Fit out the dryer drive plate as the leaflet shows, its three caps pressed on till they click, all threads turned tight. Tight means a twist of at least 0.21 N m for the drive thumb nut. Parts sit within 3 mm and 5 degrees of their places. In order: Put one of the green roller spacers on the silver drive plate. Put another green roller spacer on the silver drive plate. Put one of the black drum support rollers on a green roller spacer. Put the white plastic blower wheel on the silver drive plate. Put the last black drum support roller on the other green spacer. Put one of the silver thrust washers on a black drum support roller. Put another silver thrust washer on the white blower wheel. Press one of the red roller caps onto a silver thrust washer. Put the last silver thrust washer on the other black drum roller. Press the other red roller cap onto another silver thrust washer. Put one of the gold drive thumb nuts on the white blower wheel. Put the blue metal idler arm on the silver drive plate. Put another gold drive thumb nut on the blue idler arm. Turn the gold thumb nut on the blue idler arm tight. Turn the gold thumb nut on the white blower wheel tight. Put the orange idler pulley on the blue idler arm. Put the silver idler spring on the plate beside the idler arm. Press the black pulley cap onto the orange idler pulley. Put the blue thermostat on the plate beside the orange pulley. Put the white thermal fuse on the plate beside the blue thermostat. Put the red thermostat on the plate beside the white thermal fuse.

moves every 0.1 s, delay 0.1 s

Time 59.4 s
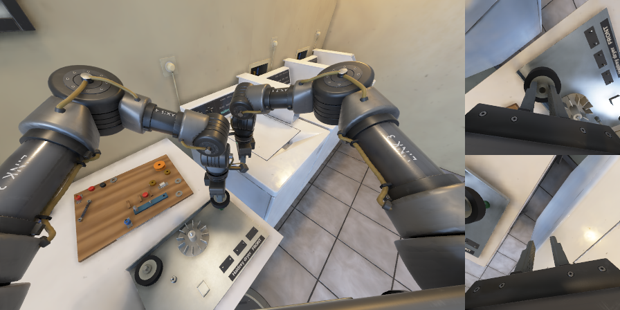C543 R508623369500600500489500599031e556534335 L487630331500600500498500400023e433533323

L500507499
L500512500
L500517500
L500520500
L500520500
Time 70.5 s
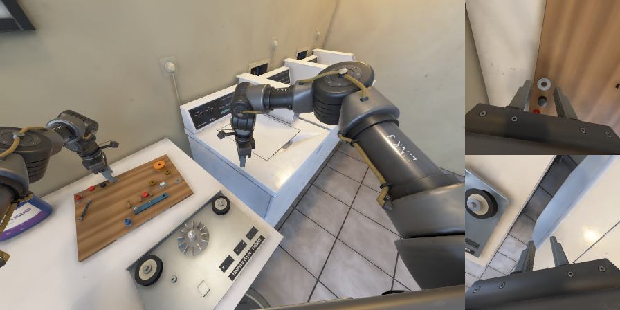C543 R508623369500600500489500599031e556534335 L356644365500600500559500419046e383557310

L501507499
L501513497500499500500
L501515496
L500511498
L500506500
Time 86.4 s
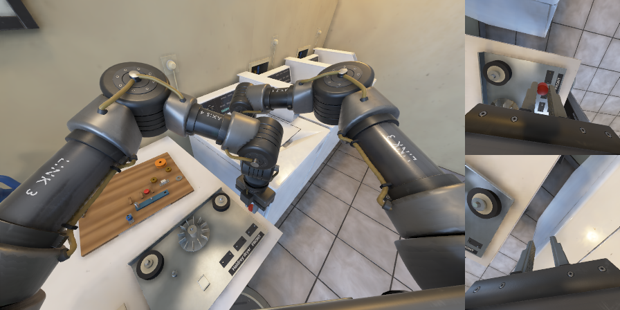C544 R508624368500600499489501599031e556534334 L515623315500600499570499429021e458531318

B446498531
R498498498 B440498532
B436497535
B432497534
L500500499 B433497533
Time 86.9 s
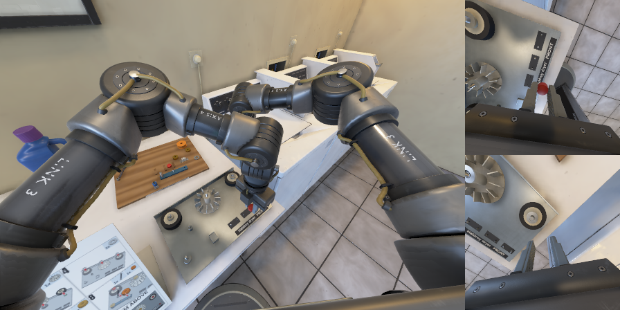C543 R508624369500600500489500599031e557534338 L515623316500600500570500429021e459531323

B435497531
B439497530
L500500501 B447498525
B455498519
R502502502 B465499515
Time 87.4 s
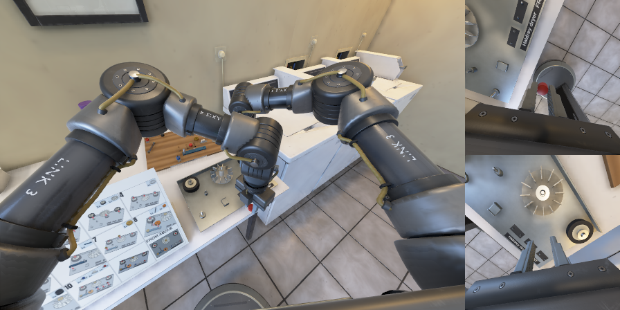C543 R508623370500600500489500599031e557534338 L515623317500600500570500429021e459531323

L501501502 B476499510
B488499504
R500501502
hold
hold
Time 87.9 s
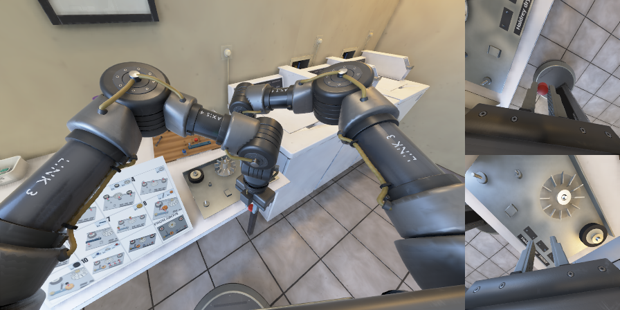C543 R508623369500600500489500599031e556534336 L515623316500600500570500429021e458531320

hold
hold
hold
hold
hold
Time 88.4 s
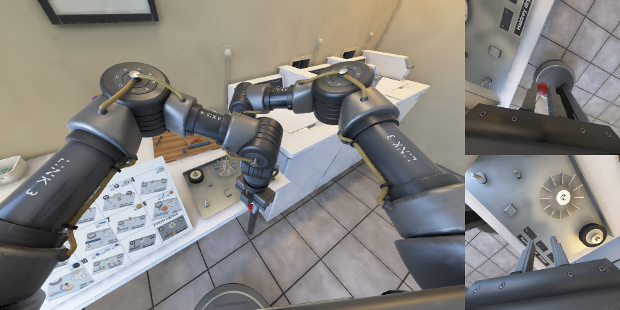C543 R508623369500600500489500599031e556534336 L515623316500600500570500429021e458531320

B502500501
B509500509
B520500521
B534501537
R497503505 B546502551
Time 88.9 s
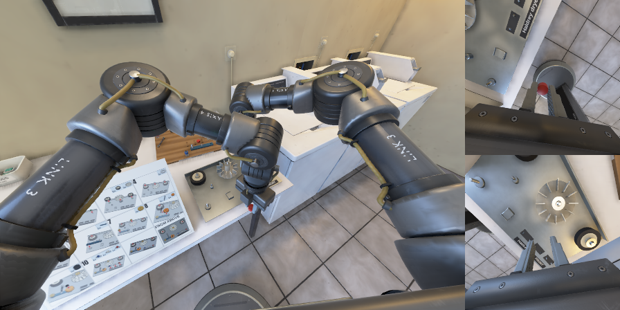C543 R508623370500600501489499599031e555534337 L514623317500600500570500429021e457531321

L496502505 B555503560
R496502503 B560504564
B564505568
B563505566
B559504560
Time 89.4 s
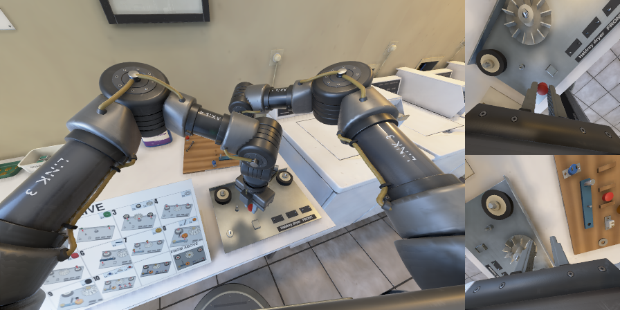C543 R508623369500600500489500599031e558534331 L514623316500600500570500429021e460531317

B553504553
B545503545
B533502533
B521502518
R503498496
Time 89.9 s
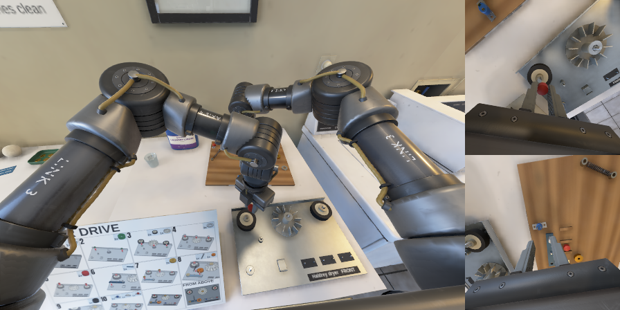C544 R508624369500600499489501599031e557534333 L514623316500600499570499429021e459531317

L503498496
hold
hold
hold
R511505504500500500515 B500500500
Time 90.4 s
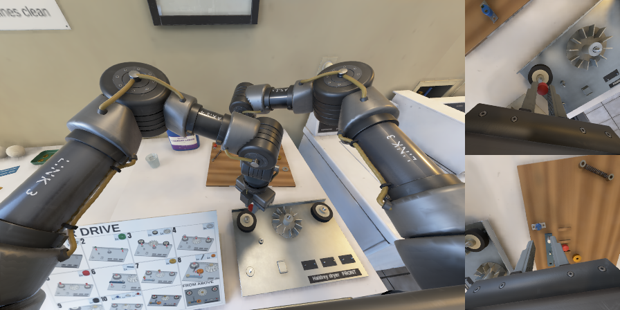C543 R508623369500600500489500599031e556534336 L514623316500600500570500429021e457531320

R526508506
R545512509
R556514511
R562516513
R562516514e542505496
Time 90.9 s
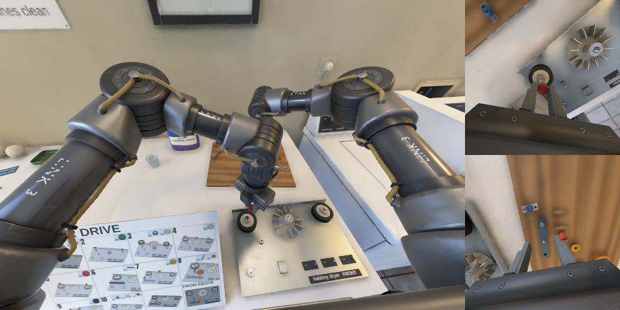C543 R523628373500600500489500599046e568536337 L514623316500600500570500429021e458531320

R562517513
R562517513
R560521512500500499500
R554524512
R541523508 L500500500
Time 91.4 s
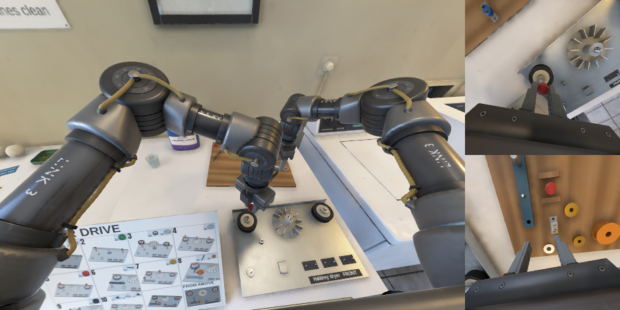C543 R554636379500600500489500599046e587541334 L514623316500600500570500429021e458531320

R527518506
R512510503
R503503501
hold
hold
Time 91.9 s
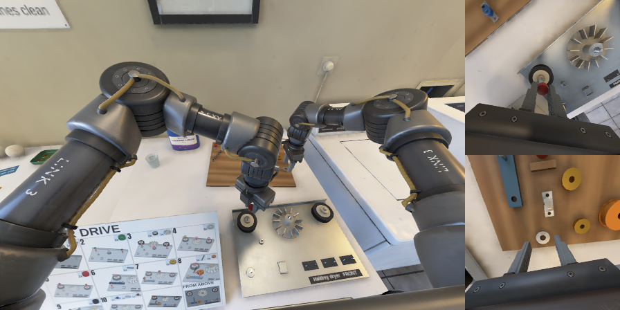C543 R566644382500600500489500599046e592546333 L514623316500600500570500429021e458531319

R500500500
R499504500
R498510500
R498513500
R499511501
R500507500
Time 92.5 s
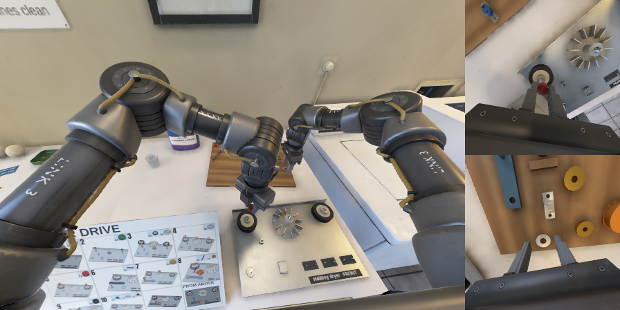C543 R566647382500600500489500599046e591548334 L514623316500600500570500429021e458531320

R500504500
hold
hold
R499499500500500501477
hold
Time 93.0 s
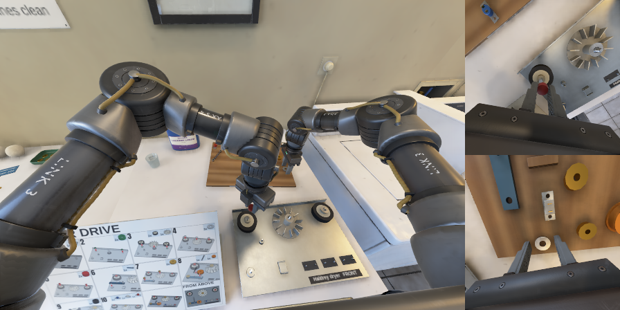C543 R566649382500600500489500599046e590550334 L514623316500600500570500429021e458531319

R500500500
hold
hold
R500500500500500499491
hold
hold
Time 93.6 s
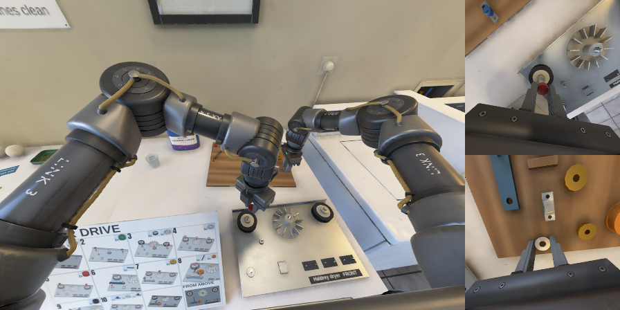C543 R566649382500600500489500599029e591550334 L514623316500600500570500429021e458531319

R497489495 L486496502
R491477488 L470492504
R478471473 L451487507
R466475459 L440484508
R460479450 L435483509
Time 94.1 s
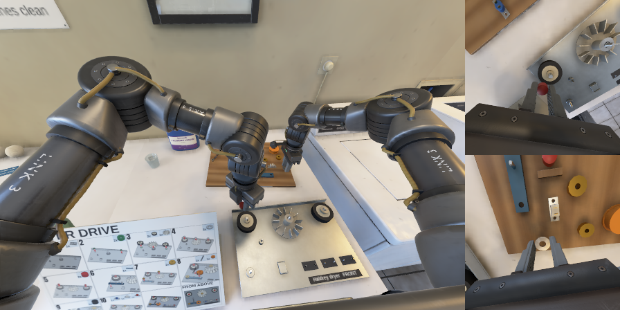C543 R562642377500600500489500599029e593545332 L504620317500600500570500429021e447528321

R458482447 L437483509
R458484446499500501500e496488500 L449487507
R458485446e487489503 L464491505
R459486446e479490505 L482495502
R458487446e473491507
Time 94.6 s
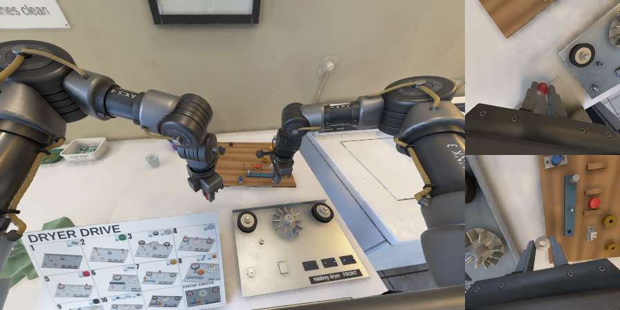C543 R544634355500600501489499599029e594538332 L479613321501600500570499429021e420523319

R457487445e466490507
R458487445e460489507 L500500500
R459487447
R460486450
R468489459
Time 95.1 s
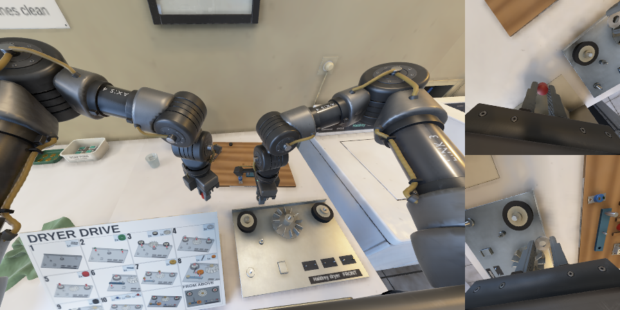C543 R522627326500600501489499599029e577533335 L476613321500600500570500429021e418522319

R478492471
R489496485
R496498494
hold
R500500500
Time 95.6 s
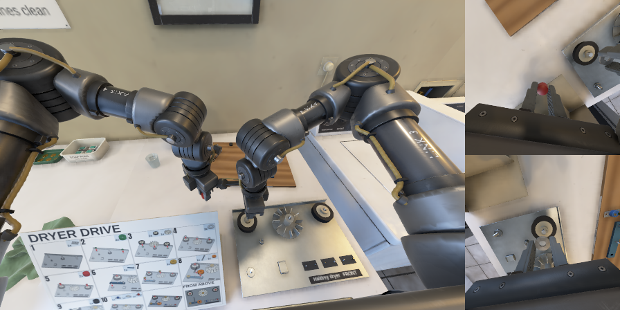C543 R512623313500600500489500599029e564530335 L476613321500600500570500429021e418522319

hold
hold
hold
hold
hold
R500513501
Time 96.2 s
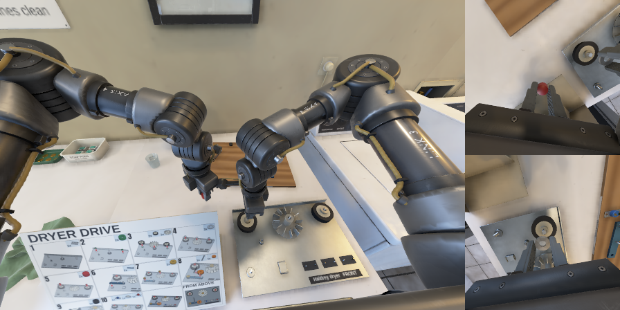C543 R512623313500600500489500599029e564530335 L476613321500600500570500429021e418522319

R499526502
R499532503
R499526503 L500500500
R500518501
R500511499
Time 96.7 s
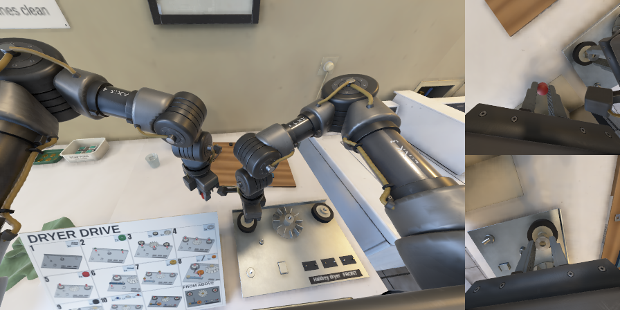C543 R512635314500600500489500599029e562540337 L476613321500600500570500429021e418522319

R500508499
R500507500
R500508500e497502500
R500508500e497503500
hold
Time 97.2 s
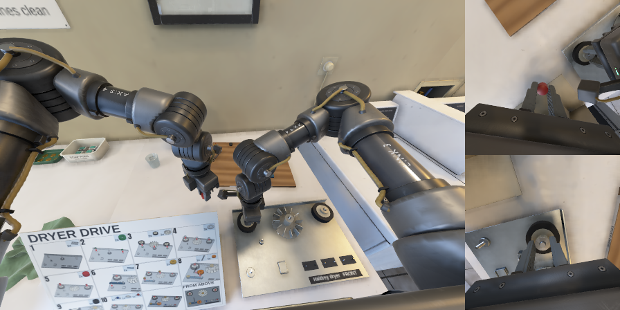C543 R512639314500600500489500599029e561544337 L476613321500600500570500429021e418522319

hold
R500500500
hold
hold
R500500500500500500510
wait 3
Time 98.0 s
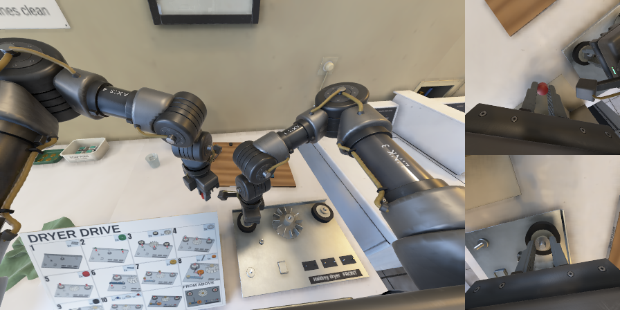C543 R512640314500600500489500599034e561544337 L476613321500600500570500429021e418522319

R500494500
R500483500
R503475511500501500500
R508475530500502500500
R513481547500503500500
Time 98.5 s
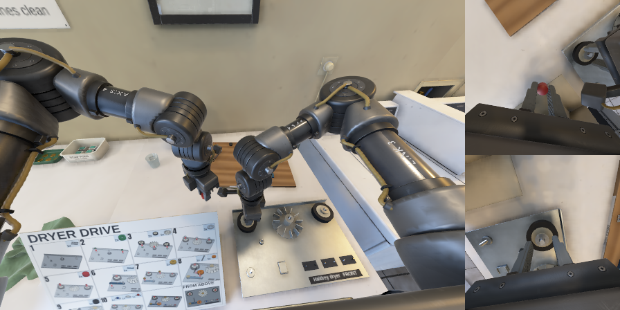C543 R512634315500600500489500599039e563540337 L476613321500600500570500429021e418522319

R515488557500503500500
R516495561500503500500e520495497
R515500561501503500500e513498498
R515504560501503500500e507503500
R516508560501503500500e501506501
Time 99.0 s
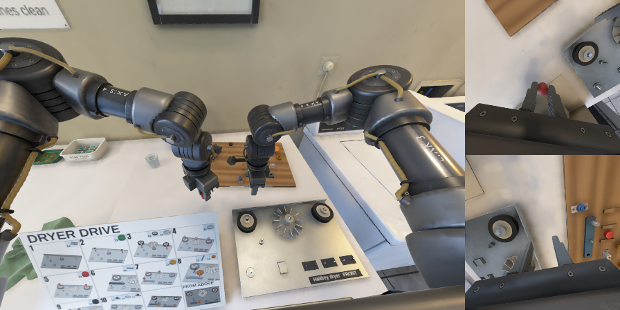C543 R519629342500600499495500600039e574535335 L476613321500600500570500429021e418522319

R517512560500503500500
R516516560501503500500
R514520557501503500500
R513524552501503499500
R511523544
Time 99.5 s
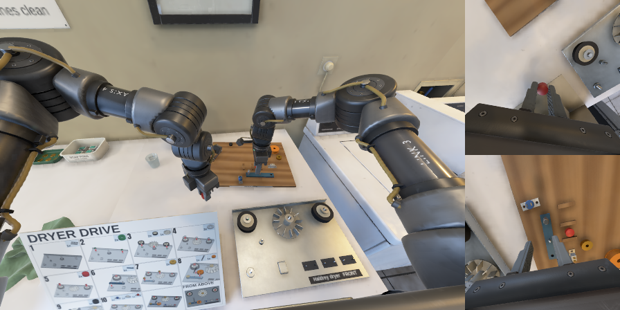C543 R527635372499600499500501600039e571541337 L476612321500600500570500429021e418522319

R508520532501501499500
R504514519501501500500
R501507508
hold
hold
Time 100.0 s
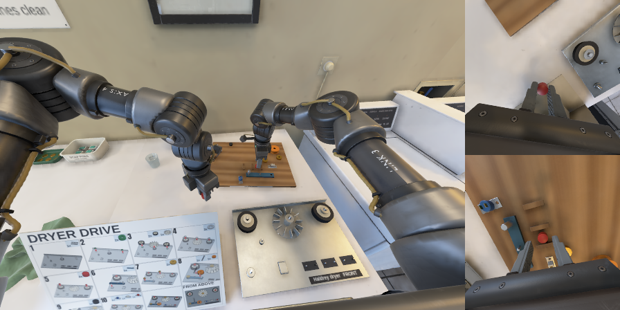C543 R530643386500600500502500600039e561550338 L476613321500600500570500429021e418522319

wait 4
R500500500
hold
hold
R499506500
R498512500
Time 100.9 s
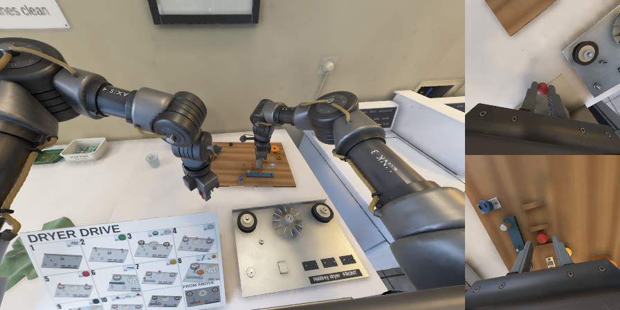C543 R530643386500600500502500600039e561550338 L476613321500600500570500429021e418522319

R498515500
R499512500
R500507500
hold
hold
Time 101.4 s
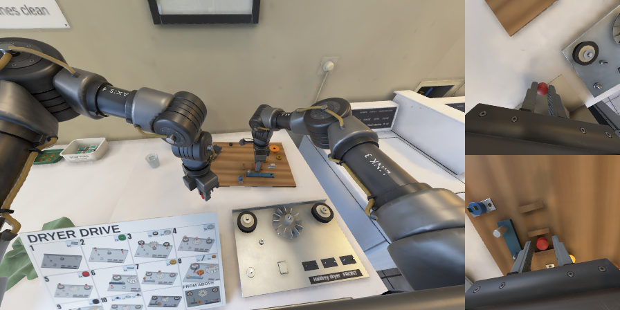C543 R530649386500600500502500600039e560554338 L476613321500600500570500429021e418522319

R500500500500500500472
hold
hold
hold
hold
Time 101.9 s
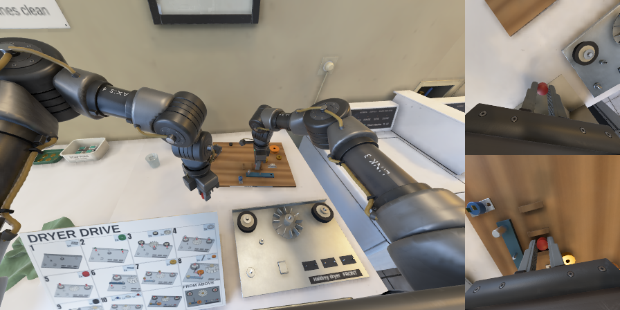C543 R530649386500600500502500600021e560554338 L476613321500600500570500429021e418522319

hold
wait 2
R501486498 L513504497
R504472494 L528508494
R517465481e537466498 L545512490e548506506
R533469465e559465493 L557514488
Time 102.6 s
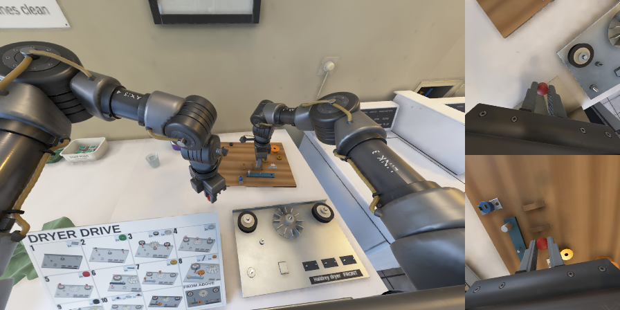C543 R531642385500600500502500600021e563550338 L483615320500600500570500429021e424524320

R542475454 L563516486
R546480449 L562516486
R546485449 L548513490
R545487448 L533509493
R543488449e557488472 L516505497
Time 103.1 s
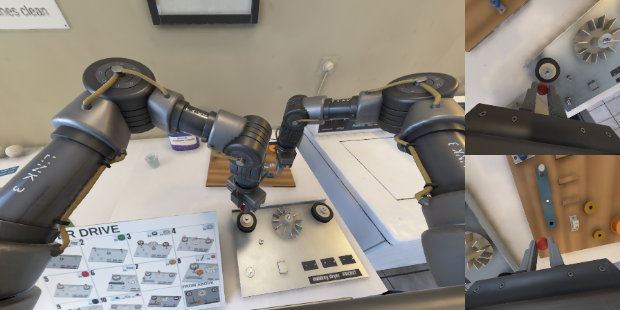C543 R549632365500600501502499600021e593537331 L508621315499600500570500429021e451529321

R544489448499500499500
R545490448
R546490448
R546489450
R543489452e544497456
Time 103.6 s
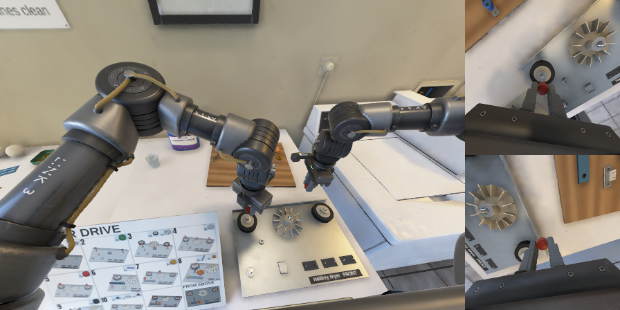C543 R573626338500600501502499600021e622534315 L512623314500600500570500429021e456531320

R534490460
R524493472
R512496486
R504499495 L499500500
hold
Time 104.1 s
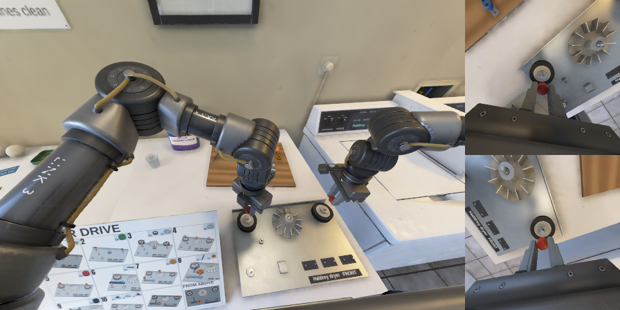C543 R586622323500600500502500600021e637534299 L512623314500600500570500429021e456531320

hold
hold
R501513500 L500513500
R501526500 L500525501
R501532501 L500531501500500501500
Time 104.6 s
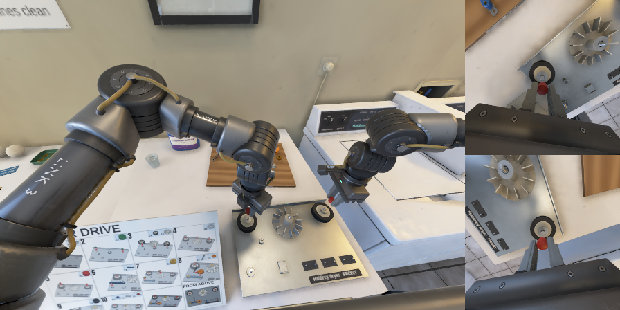C543 R587625324501600500502500600021e637534300 L512626314500600500570500429021e456532321

R500529502 L499527502
R500521500 L499519501
R499512499 L499512500
R499507499 L500507499
R500506500 L500507499
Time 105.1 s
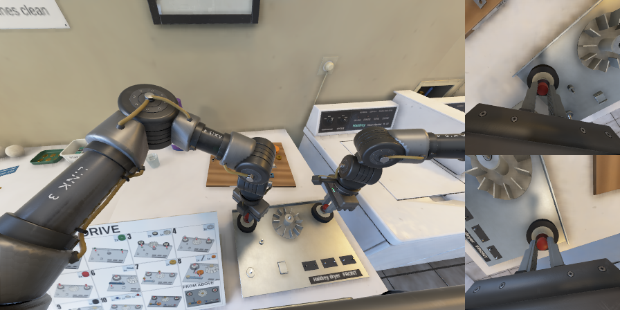C543 R586636323500600500502500600021e636541302 L512636314499600500570500429021e458540321

hold
hold
R500500500
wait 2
R500503500 L500504500
R500507500 L500507500500500499500
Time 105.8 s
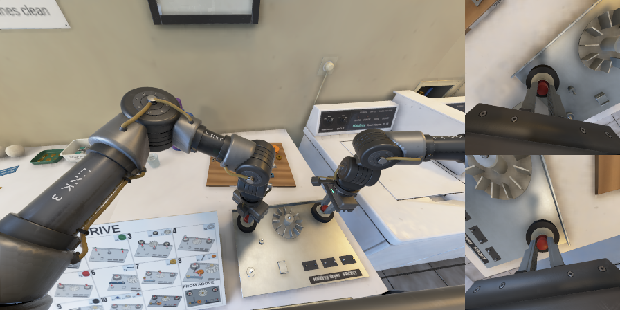C543 R587638324500600500502500600021e637543302 L512638314499600500570500429021e458542321

R500510500 L500510500
R500513500500500501500 L500512500
R500513500 L500512500500500500500
L500511500
hold
